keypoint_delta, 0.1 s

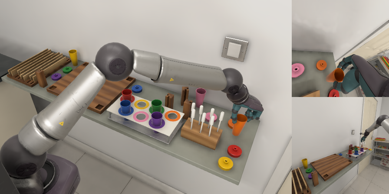R 348 655 679, 0 100 0, 94 1 34, 38, tips 15 17 124, 24 70 125, 6 69 126, -10 40 66, -21 39 59. Base. Camera 762, 0 63 78, 100 1 0

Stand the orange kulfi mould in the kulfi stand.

R498437501516500505485500493t501512499i499496499m500497498r500500497l500500497 B500500500
